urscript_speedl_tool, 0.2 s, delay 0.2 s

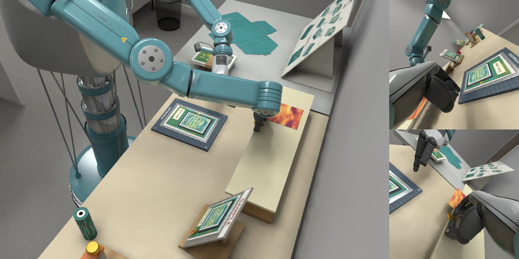R 217 691 673, 0 100 0, 43 0 90, 6, tips 18 31 106, 18 62 108, 6 44 69. L 94 700 803, -1 91 -41, 2 41 91, 0, tips 21 -44 80, 17 -48 125, 6 -43 74. Base. Camera 764, 2 73 68, 100 -3 0

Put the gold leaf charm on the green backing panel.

speedl(in_tool([-0.005, 0.001, -0.039, 0.00, 0.00, 0.00]), a=5) # right
rq_move(252) # right
set_thumb([0.000, 0.000, 0.000]) # right
set_index([0.000, 0.000, 0.000]) # right
set_middle([0.000, 0.000, -0.009]) # right
speedl(in_tool([0.000, 0.000, 0.000, 0.00, 0.00, 0.00]), a=5) # left
rq_move(255) # left
set_thumb([0.000, 0.000, 0.000]) # left
set_index([0.000, 0.000, 0.000]) # left
set_middle([0.000, 0.000, 0.000]) # left
set_base([0.000, 0.000, 0.00])
